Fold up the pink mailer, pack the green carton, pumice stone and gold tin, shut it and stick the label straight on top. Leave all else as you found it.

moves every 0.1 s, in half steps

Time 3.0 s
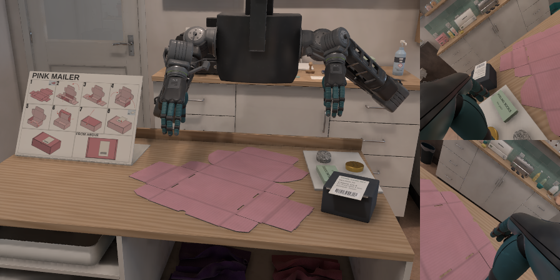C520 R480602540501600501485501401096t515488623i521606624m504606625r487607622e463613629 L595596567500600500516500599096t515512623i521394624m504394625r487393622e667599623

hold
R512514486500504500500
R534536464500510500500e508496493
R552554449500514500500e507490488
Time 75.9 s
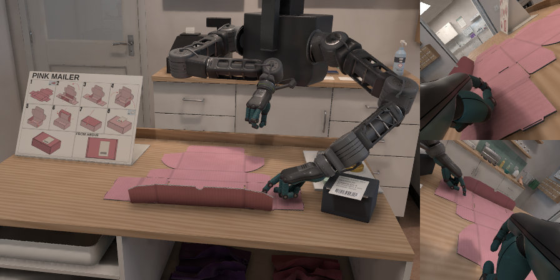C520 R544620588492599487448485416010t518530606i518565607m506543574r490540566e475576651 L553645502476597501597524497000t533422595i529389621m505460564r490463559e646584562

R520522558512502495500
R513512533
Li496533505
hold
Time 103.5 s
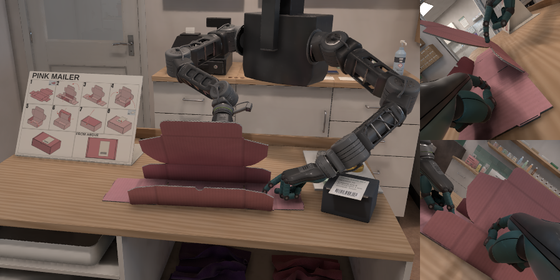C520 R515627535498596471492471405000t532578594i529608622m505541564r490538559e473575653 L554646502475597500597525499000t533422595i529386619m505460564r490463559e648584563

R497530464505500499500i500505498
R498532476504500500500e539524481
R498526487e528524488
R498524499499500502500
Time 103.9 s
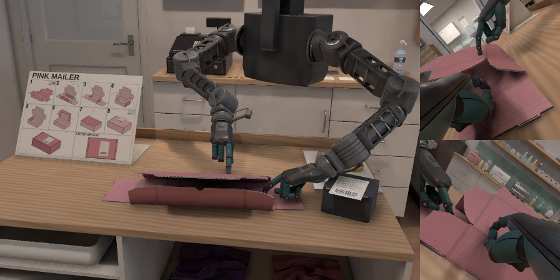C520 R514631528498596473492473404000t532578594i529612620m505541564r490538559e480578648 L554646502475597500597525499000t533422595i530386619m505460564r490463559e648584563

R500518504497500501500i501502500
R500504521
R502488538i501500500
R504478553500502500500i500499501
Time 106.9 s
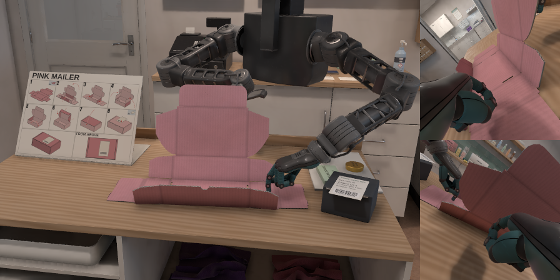C520 R522624575492596473468471410000t532578594i529610622m505541564r490538559e462587669 L551638504483599501599517498000t533424596i527417626m505460564r490463559e647581561

R514448584527526490500 L478410490492512491500i501485499
R512448580527524490500e502484488 L459424488486520488500i501480497
R508456567524520491500 L445444487485526487500i501482497e432482473
R506466550517514494500 L443458486483526486500i500488497
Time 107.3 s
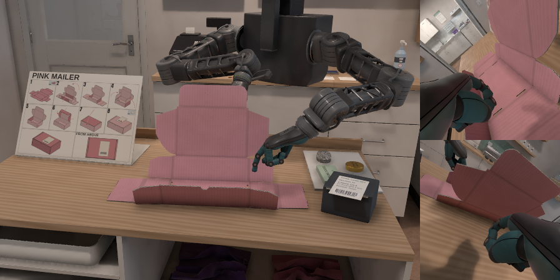C520 R525614592496600491451490413000t532578594i529610622m505541564r490538559e462585667 L543622501491599493598507483000t533422595i529397624m505460564r490463559e639576558

R505482528511508497500 L455470486486522488500i500491497
L468482491489516491500
L484492496
L495498497497504498500
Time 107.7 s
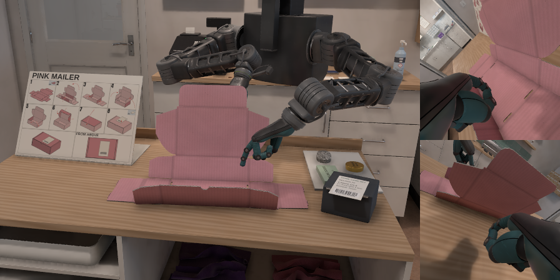C520 R526612595496600494449493414000t532578594i529610622m505541564r490538559e463584666 L537618499495599487596501473000t533422595i528390621m505460564r490463559e629574555

hold
hold
hold
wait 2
R500500496
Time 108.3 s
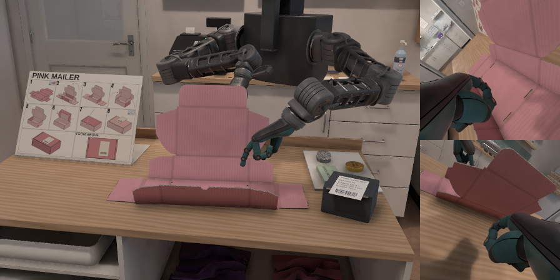C520 R526612595496600494449493414000t532578594i529610622m505541564r490538559e463584666 L537618499496599487596501473000t533422595i528390621m505460564r490463559e629574555

R499500493 L500502500
R499500490
hold
hold
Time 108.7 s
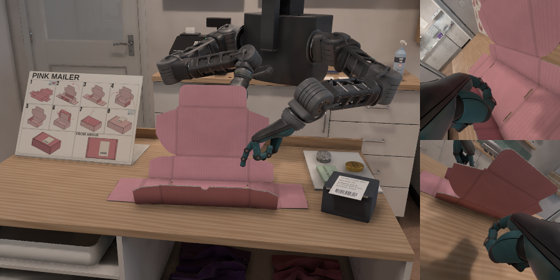C520 R525612593496600494449493414000t532578594i529610622m505541564r490538559e463584665 L537618499496599487596501473000t533422595i528390621m505460564r490463559e629574555

R500500500
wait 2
Lt500503504i500500501m500500502
Lt498519518i497501502m500501517r500502508
Lt492554531i495503503m500484546r499498535
Lt485577523i494504502m499456555r498470558
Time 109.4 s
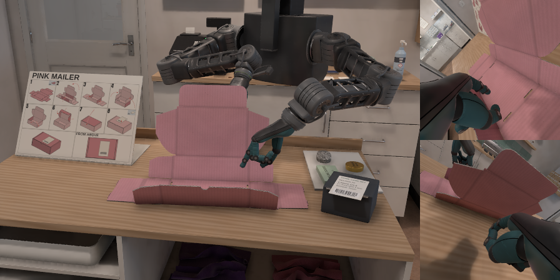C520 R526612593496600494449493414000t532578594i529610622m505541564r490538559e463584665 L537618499496599487596501473019t528457622i525391623m505455600r489465584e629574555

Lt486566509i495504502m499437539r498432550
Lt490540497m499451514r498436524
Li499500500
Lt498506498m500491499r500487498
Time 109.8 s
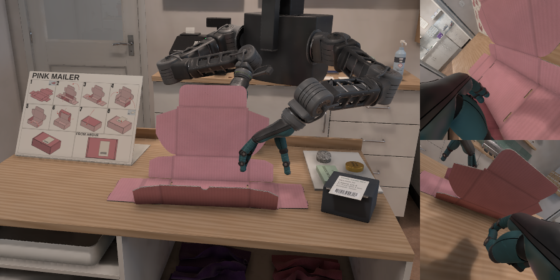C520 R526612593496600494449493414000t532578594i529610622m505541564r490538559e463584665 L537618499496599487596501473096t516511623i521394624m504396626r487397622e629574555

hold
hold
R503500499 L504500500 B500500499
R506500497501498498500 L513500498500498500500 B500500496
R511500493501496498500 L524502495500496500500 B500499492
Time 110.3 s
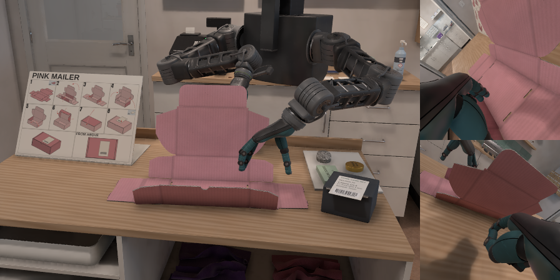C520 R526612593496600494449493414000t532578594i529610622m505541564r490538559e463584666 L538618499496599487596501473096t515512623i521394624m504394625r488394622e629574555

R517500491500496500500 L533502494500494500500 B500499488
R522500490500494500500 L541500493502494501500 B501499484
R526500487500492500500 L549500491500492500500 B501500481
R528500484500490500500 L555500488500492500500 B500499479
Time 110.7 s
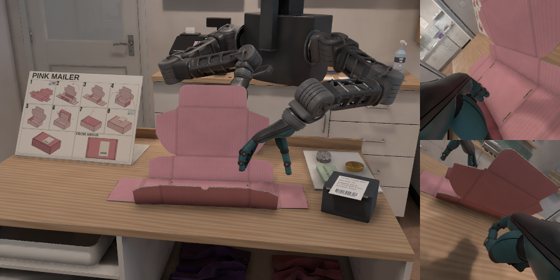C520 R526612593497600495449494414000t532578594i529610622m505541564r490538559e465584667 L538618499495599487596501473096t515512623i521394624m504394625r488394622e630574554

R530500485500492500500 L559500490500492500500 B500499478
R530502487500492500500 L562502492500490500500 B501499477
R528500484500492500500 L559500490500490500500 B501499477
R528500484498490499500 L555498488500492500500 B500499478
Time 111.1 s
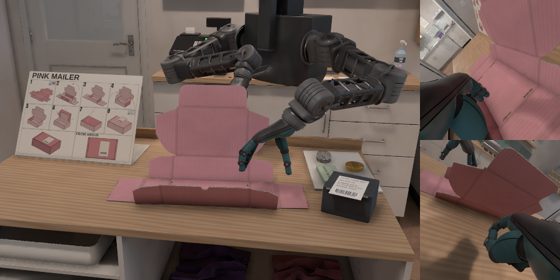C520 R525612593497600495449494414000t532578594i529610622m505541564r490538559e467584671 L538618499495599486596501473096t515512623i521394624m504394625r488394622e632572553

R528500488500492500500 L551500492500494500500 B500499481
R524502491500494500500 L543500493500494500500 B501500483
R518500489500494500500e510492487 L534500492500494500500 B501500487
R511500493 L522500494 B500500490
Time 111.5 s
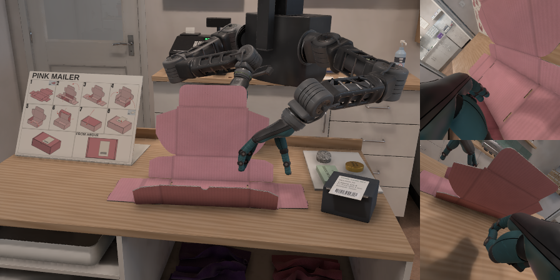C520 R526612593497600495449494414000t532578594i529610622m505541564r490538559e468584673 L537618499495599487596501473096t515512623i521394624m504394625r488394622e632571551

R505500499 L512502500
L506502501
hold
R499498497
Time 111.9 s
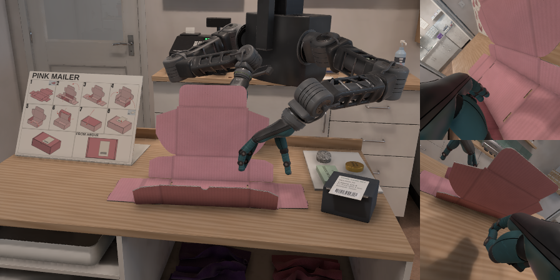C520 R526612593497600495449494414000t532578594i529610622m505541564r490538559e469584674 L538618499495599487596501473096t515512623i521394624m504394625r488394622e632570551

hold
hold
L472500489495512497500
L446500478488522493500
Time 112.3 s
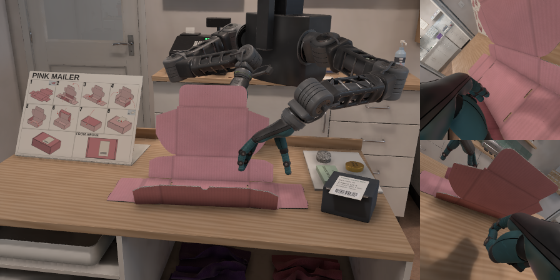C520 R526612593497600495449494414000t532578594i529610622m505541564r490538559e469583673 L537618498496599486595500470096t515512623i521394624m504394625r488394622e630571551

L424500475484528491500
L425500474484528491500
L430502474484528491500
L432500473484528491500
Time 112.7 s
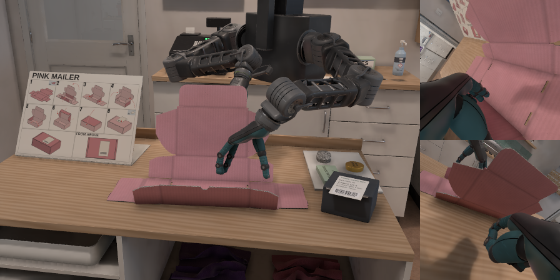C520 R526612593497600495449494414000t532578594i529610622m505541564r490538559e469583673 L522618493498597476587490452096t515512623i521394624m504394625r488394622e609573548

L443500479485522494500
L458500485489516496500
L480502491495508497500
L492500498498504499500
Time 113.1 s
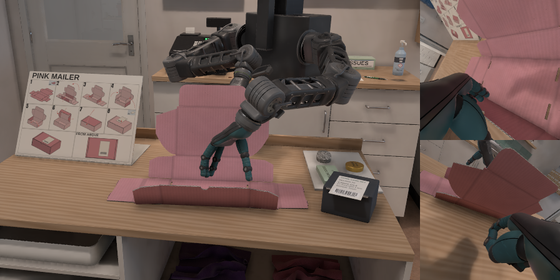C520 R525612593497600495449494414000t532578594i529610622m505541564r490538559e469583673 L513618489498595469581484443096t515512623i521394624m504394625r488394622e595572549

hold
hold
hold
L501522498
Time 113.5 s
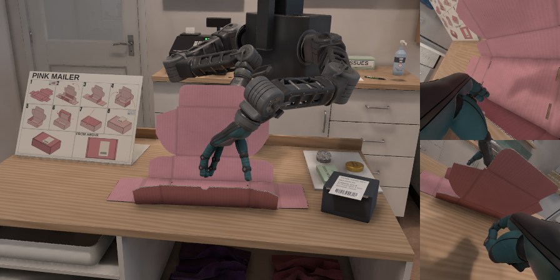C520 R526612593497600495449494414000t532578594i529610622m505541564r490538559e469583674 L512618489498595469580483443096t515512623i521394624m504394625r488394622e595572549

L501546498
L500560500
L500554500
L500542500e499508502
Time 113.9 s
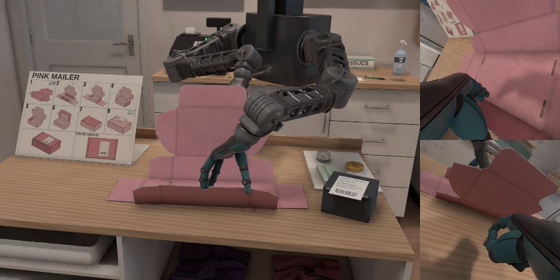C520 R526612593497600495449494414000t532578594i529610622m505541564r490538559e469583674 L513627489498595469580483443096t515512623i521394624m504394625r488394622e594576549

L498528499500498500500e501504503
L496510502500484504500
L494502510500472509500
L503498515501470507500
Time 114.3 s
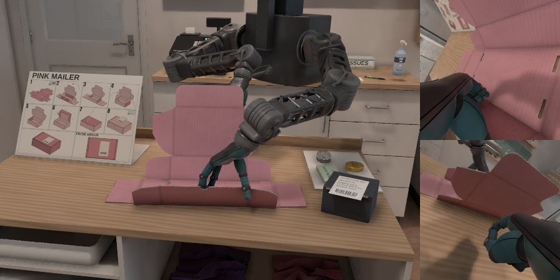C520 R525612593497600495449494414000t532578594i529610622m505541564r490538559e469584674 L512632490498595469586486451096t514513622i521394624m504394625r488393622e598577549

L510500519501474503500r499500500
L514500524500472500500
L517500530500468500500
L518502538500466500500t502499501
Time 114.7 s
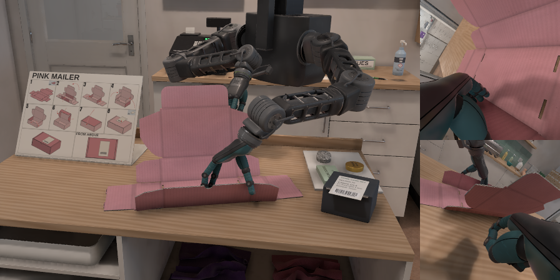C520 R525612593497600495449494414000t532578594i529610622m505541564r490538559e469584674 L514631494502595469593486466096t514513623i521394624m504394625r488392621e609577549

L516502541500464500500r499501500
L513502542500464500500
L514502540501464503500t502498501
L515500538501464503500
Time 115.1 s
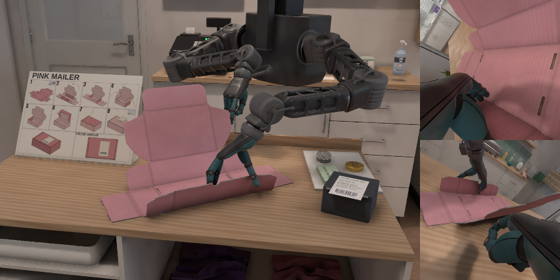C520 R526612593497600495449494414000t532578594i529610622m505541564r490538559e469584674 L517631502510595470599487489096t515512623i521394624m504394625r487393621e618576549

L516502537500464500500
L513502537501464498500
L513502537500464500500
L513500537500464500500e515490502
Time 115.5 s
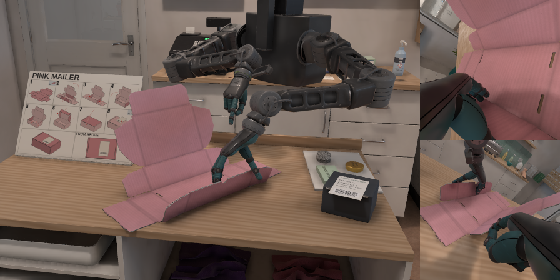C520 R525612593497600495449494414000t532578594i529610622m505541564r490538559e469584674 L521631510517595474598487517096t515512623i521394624m504394625r487393621e623575550

L512500535500464500500
L511500534500466500500
L511502534500466500500r500501501
L512500532500464500500
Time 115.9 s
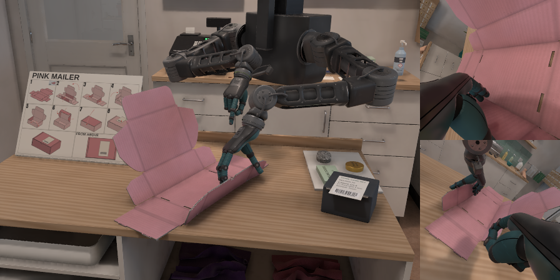C520 R526612593497600495449494414000t532578594i529610622m505541564r490538559e469583674 L524631518523595479591487540096t516512623i521394624m504394625r487393621e625574550

L514500529500464500500
L512500528500464500500
L510500527500466500500t500501500
L508502526501466498500r500501500
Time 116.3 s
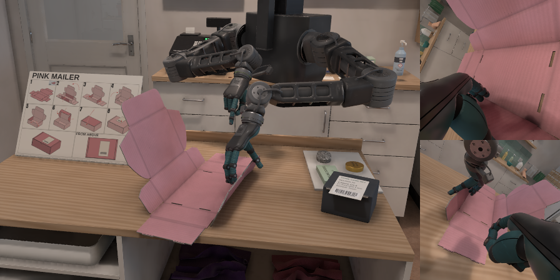C520 R526612593497600495449494414000t532578594i529610622m505541564r490538559e469583674 L526631524527595485578488561096t516512623i521394624m504394625r487393622e624575550

L508502526501464498500
L506500526500464500500
L504500525500466500500r500501500
L502500520501470498500
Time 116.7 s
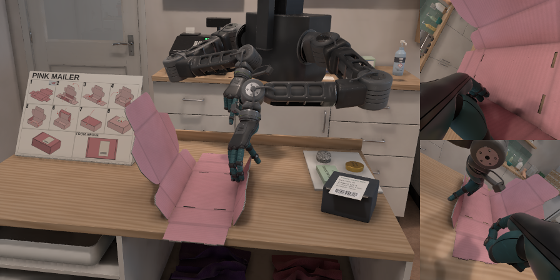C520 R526612593497600495449494414000t532578594i529610622m505541564r490538559e469583674 L528631529529595492561488578096t515513623i521394624m504394625r488393622e621577550

L501500514501478498500
L501494510503494499500
L505482507504508500500r499501500
L505446503
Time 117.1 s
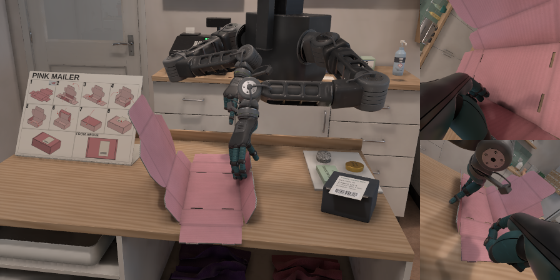C520 R526612593497600495449494414000t532578594i529610622m505541564r490538559e469583674 L528630532530595496556486581096t516512623i521394624m504394625r488394621e620577550

L503418499501504498500e501472494
L498434499t499500500r500499500e497474494
L499472502
hold
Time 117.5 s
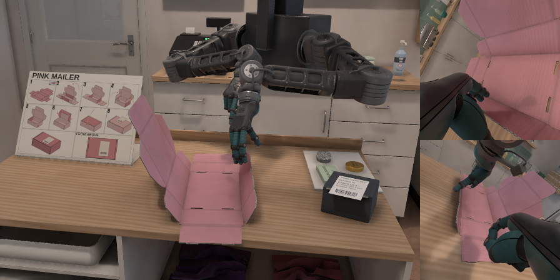C520 R525612593497600495449494414000t532578594i529610622m505541564r490538559e469583674 L529618531531595495558485580096t515512623i521394624m504394625r488393621e620573549

hold
hold
hold
L498500499
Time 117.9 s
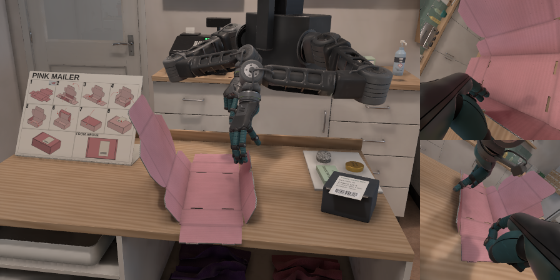C520 R526612593497600495449494414000t532578594i529610622m505541564r490538559e469583674 L529618532531595495558485580096t515512623i521394624m504394625r488393621e620573549

R496500502 L495500501500502500500 B500500502
R493500505500502500500 L486500504 B500500506
R487500506500504500500 L478500506500504500500 B500500510
R483500509500506500500 L470500508500506500500 B500500513
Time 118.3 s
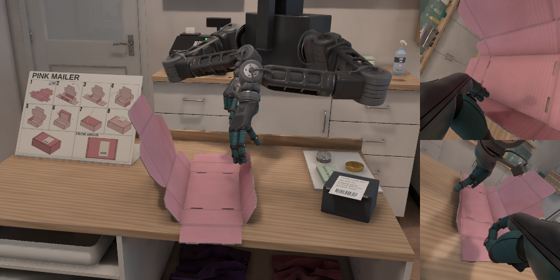C520 R525612593497600495449494414000t532578594i529610622m505541564r490538559e468584673 L528618532531595495558485580096t515512623i521394624m504394625r488393621e620574549

R479500513500508500500 L465500510500508500500 B499500516
R475500516500508500500 L458500513500508500500 B499501520
R472502516500508500500 L455502518500508500500 B500501522
R471500514500508500500 L453500514500508500500 B500501523
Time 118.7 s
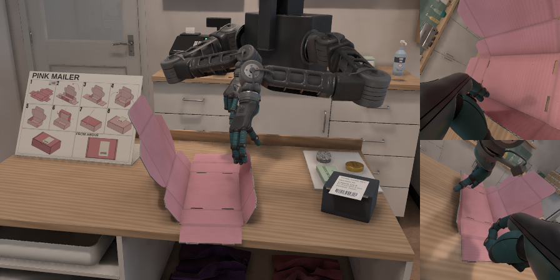C520 R526612593497600495449494414000t532578594i529610622m505541564r490538559e466584670 L529619532531595495558485580096t515512623i521394624m504394625r488393621e620575551

R470500515500510500500 L450498515500510500500 B499500523
R471500518500510500500 L451500518500510500500 B499500522
R474500517500508500500 L456502516500508500500 B500500521
R476500514500508500500 L459500511499506502500 B500501519
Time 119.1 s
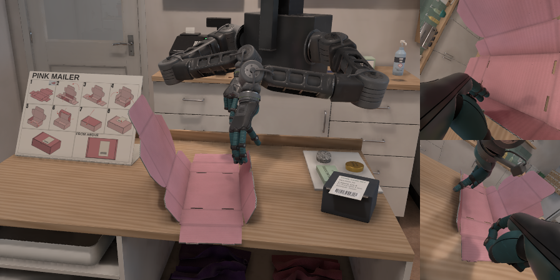C520 R525612593497600494449494414000t532578594i529610622m505541564r490538559e464585668 L529619532531595496558485580096t515512623i521394624m504394625r488393621e619577553

R478500510 L465498510499506502500 B500501517
R485500510502504501500 L473500510500506500500 B500500514
R489500507502504501500 L482502508 B500500510
L486500504500502500500 B500500506
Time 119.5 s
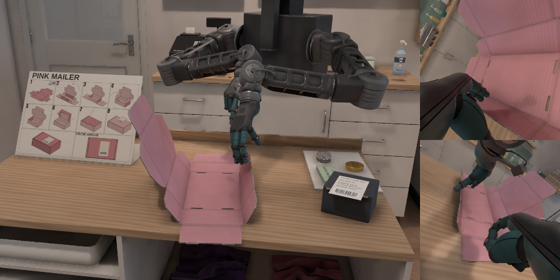C520 R526612593497600495449494414000t532578594i529610622m505541564r490538559e463585665 L529619532531595496557485581096t515512623i521394624m504394625r488393621e620578555

R497500501
hold
hold
hold
hold
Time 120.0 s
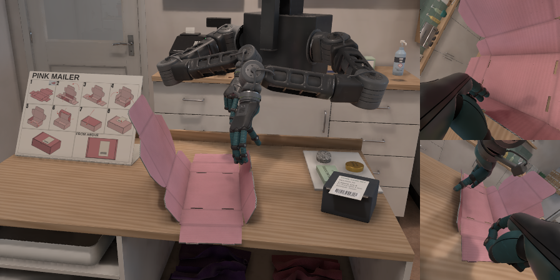C520 R526612593497600495449494414000t532578594i529610622m505541564r490538559e463585665 L529619532531595495557485580096t515512623i521394624m504394625r488393621e620578555

L499498495503514502500t500496501i500504501m500505500r500505500
L499496490506528506500t500488501i500512501m500512500r500513500
L499494486508536507500t500488501i500514501m500512500r500512500
L499494486508536507500t500487500i500511500m500512500r500512500
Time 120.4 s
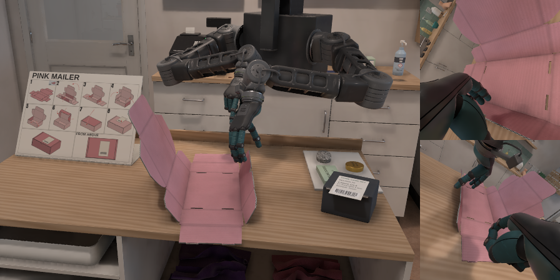C520 R526612593497600495449494414000t532578594i529610622m505541564r490538559e463585665 L529618530527596494570484570082t515502624i521406626m504404625r488404621e623577555

L498494487508536507500t500488500i500511500m500512500r500512500
L499494486507536508500t500493500i500504500m500507500r500507500
L499494486507536508500t500490500i500506500r500506500
L499492486508536507500t500496500m500504500r500504500
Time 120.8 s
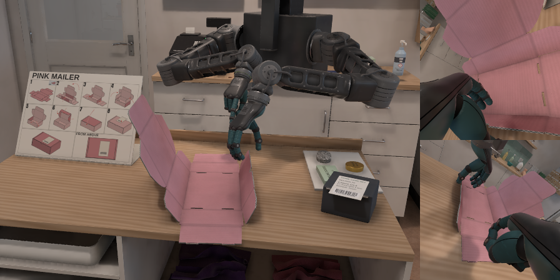C520 R526612593497600495449494414000t532578594i529610622m505541564r490538559e463585665 L528617527521597492586485550060t515490624i521415626m504414625r488415621e628577556

L496494486508536507500t500490500i500506500
L496494486508536507500t502477496i500514498m500509498
L499494486508536507500t500502500i501500500m500501500
L499494486508536507500i500496500
